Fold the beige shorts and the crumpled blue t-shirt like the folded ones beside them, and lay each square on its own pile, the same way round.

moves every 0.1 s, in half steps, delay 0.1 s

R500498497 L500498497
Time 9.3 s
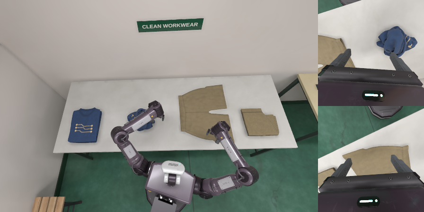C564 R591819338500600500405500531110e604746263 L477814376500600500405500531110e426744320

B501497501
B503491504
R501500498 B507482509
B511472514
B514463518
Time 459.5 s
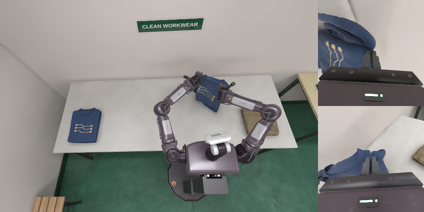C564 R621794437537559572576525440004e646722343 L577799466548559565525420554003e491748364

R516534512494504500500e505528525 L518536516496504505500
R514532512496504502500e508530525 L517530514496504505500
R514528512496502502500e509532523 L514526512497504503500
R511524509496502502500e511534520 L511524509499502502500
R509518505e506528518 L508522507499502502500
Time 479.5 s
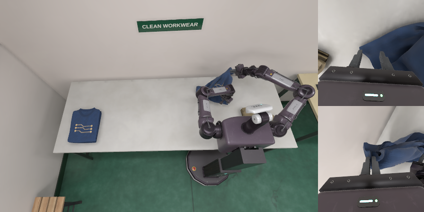C564 R643803480459571557541571443004e726748388 L647878444518597515435500576047e570780409

L503530505499500502500
L500514503
hold
L497498497
hold
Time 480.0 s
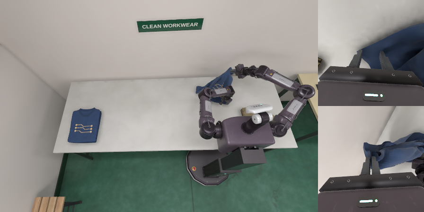C564 R643803480459571557541571443004e726748388 L648885445517597514435500576047e575783408

hold
hold
L500500497
L500502497
L498504499
hold
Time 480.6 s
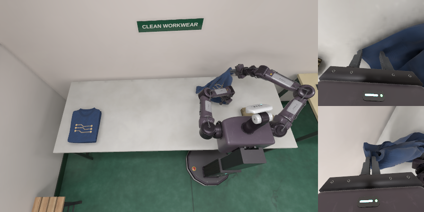C564 R643803480459571557541571443004e726748388 L648886445517597514435500576047e575783408

L498502499
L498502499500500500496
L498502499
L500502497
L500502497500500500504
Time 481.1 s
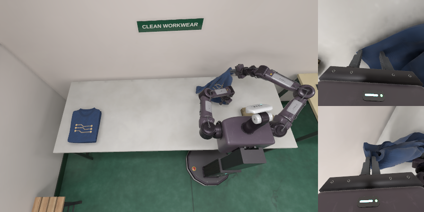C564 R643803480459571557541571443004e726748388 L649887445517598514435500576047e576784408

L497500497502500501490
L497500497
L498500499500500500510
hold
hold
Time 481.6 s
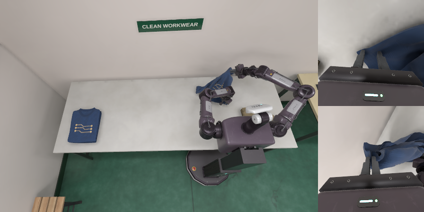C564 R643803480459571557541571443004e726748388 L649887446516598514435500576033e577784408

hold
L497500497501500498493
hold
L498502499
hold
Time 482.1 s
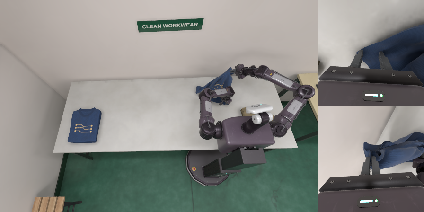C564 R643803480459571557541571443004e726748388 L649887446517597515435500576037e576784408

hold
hold
L500502497498500499497
hold
L498504496500500500494
hold
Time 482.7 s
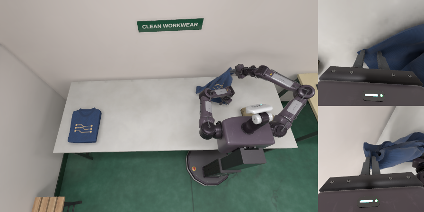C564 R643803480459571557541571443004e726748388 L649887446517597515435500576033e577784408

L498502496500500500496
hold
L498504496498500499494
hold
L498502496500500500491
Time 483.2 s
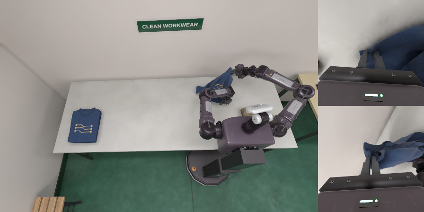C564 R643803480459571557541571443004e726748388 L649887446517597515435500576018e577784408

L498502496500500500491
L498504496500500500495
hold
L498502496
hold
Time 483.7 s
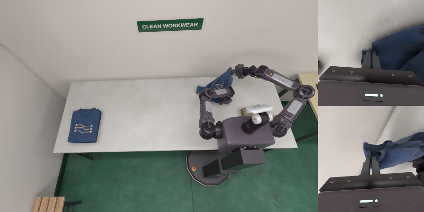C564 R643803480459571557541571443004e726748388 L649887446517597515435499576003e577784408

hold
L498504496
hold
hold
hold
L498502496
hold
hold
L498504496
hold
hold
L498502496
hold
hold
L498504496
hold
hold
L498502496
hold
L497504497
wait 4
L498502496
hold
hold
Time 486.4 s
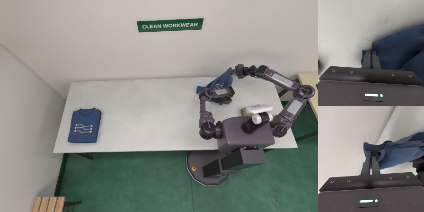C564 R643803480459571557541571443004e726748388 L649887446517597515435499576003e577785408

L498504496
hold
hold
hold
hold
L497502497
hold
L498504496
hold
hold
hold
hold
hold
hold
hold
hold
L498502496
hold
hold
L497504497
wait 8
R503506497500502500500 L497500495500502500500
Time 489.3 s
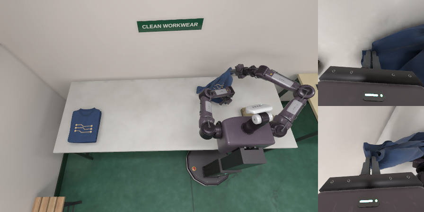C564 R643803480459571557541571443004e726748388 L649887446517597515435499576003e577785408

R510514495498504499500 L494496492499506502500
R518520494498504496500 L489490491499508502500
R522526493497506495500 L488486490499508502500
R526536491497508495500 L485482487500512503500
R533542492495508493500 L483478486499514504500
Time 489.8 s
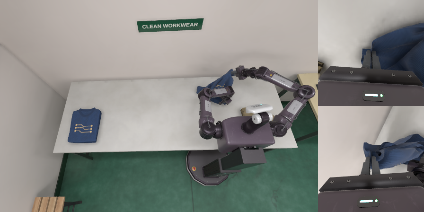C564 R648809479463573557541568439004e727749388 L647885444516598513440499580003e575783408

R539548491495510493500 L480478486499516504500
R539550491497512492500 L479478485500516506500
R539554491495512490500e499508504 L475480483500516506500
R539554491495512490500 L473480485499516504500
R536552492495510490500 L473482482498518506500
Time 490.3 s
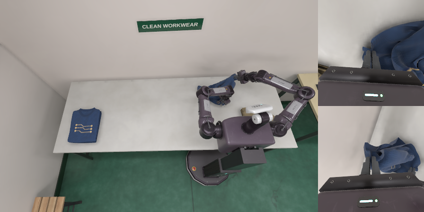C564 R659824477475578557540562432004e729752387 L641880440513599511453497588003e570777409

R536554492494510492500 L472482484499518504500
R538554493494512492500 L472486484499518504500
R536554494494510492500 L472486484498520506500
R534556495491510492500 L472488484498526506500e496476499
R534556495491510492500e486512517 L469488484498528506500
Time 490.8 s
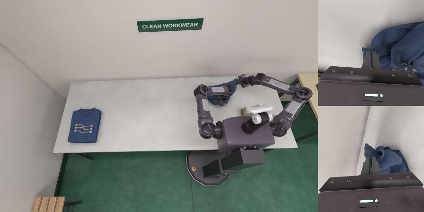C564 R670839476487583554538555425004e730757388 L634876436510599507471496596003e565772409

R532556493491510492500e486512517 L465488486498528506500
R532554493491510492500e486516517 L465490486498528506500
R531556492491508492500e484520518 L463490484498530506500
R532558493491508492500 L462490486499530504500
R531558495491510492500e487540518 L461492485499528504500
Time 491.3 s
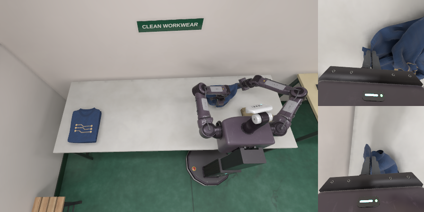C564 R680856475497588547534545418004e727761392 L625873433506600503499497600003e561765409

R529556494491510492500 L461492485498528506500
R526554494492508493500 L462492486498528506500
R525550495492508493500 L464496487498524506500
R521542494491508495500 L468496488499520504500
R517534496494506495500 L472496489499518504500
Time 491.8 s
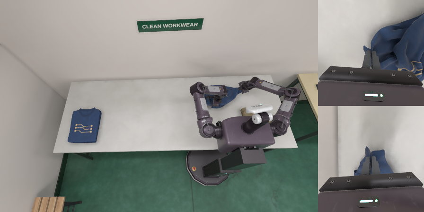C564 R688872474507592539530536411004e724769396 L615872429501600500524500597003e556760407

R511526496497504497500 L477498493499514502500
R508518497497502497500 L484498494499510502500
hold
R500500497 L497498497
hold
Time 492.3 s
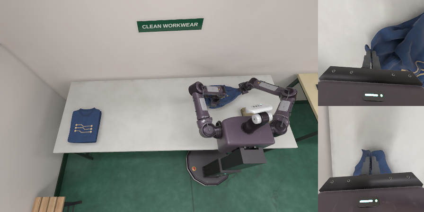C564 R690877474510593536529532410004e722773397 L611871428499600499534501594003e554759407

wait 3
R498498499
hold
hold
R500498497
R500498497500500500516
hold
R500498497500502500536
hold
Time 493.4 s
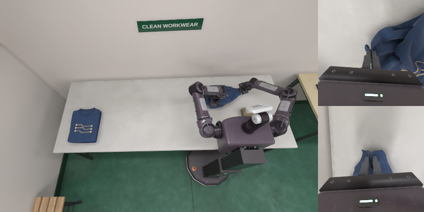C564 R690877474509593536528532410016e722773397 L611871428499600499533501594003e554759407

hold
hold
hold
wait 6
R498486496
R498474493500500500503
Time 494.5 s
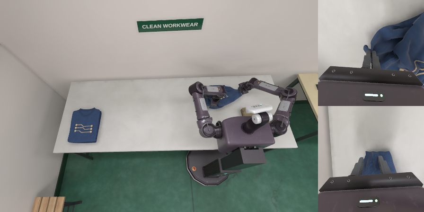C564 R690877474510593536528532410040e722773397 L611871428499600499533501594003e554758407

R499460492
R498450490500500500506
R498444487
R496444483499500502500e505472494
R493446478493504502500
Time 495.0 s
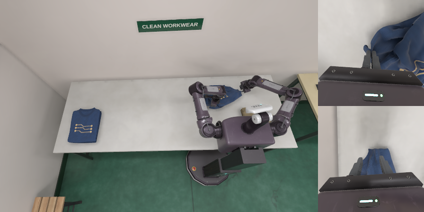C564 R690865472509593536528532410046e725768394 L611871428499600499533501594003e554758407

R491448474489508504500
R485452471488508505500
R479454469485508505500
R473454464485508505500
R467454459486508504500
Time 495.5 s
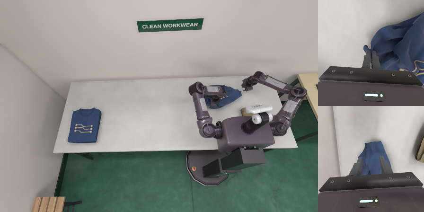C564 R686851464507597525520523405046e726761393 L611871428499600499533501594003e554759407

R464456456486508504500
R460460455486508507500e483470504
R460464455488508505500e479458503
R463470457489508504500e476458503
R471478467492506503500e482472503
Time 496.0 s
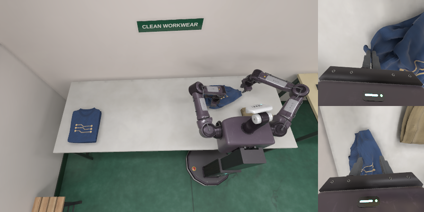C564 R676841453504599513512512401046e724753392 L611871428499600499533501594003e554759407

R478486476493502502500
R489494485
hold
hold
hold
hold
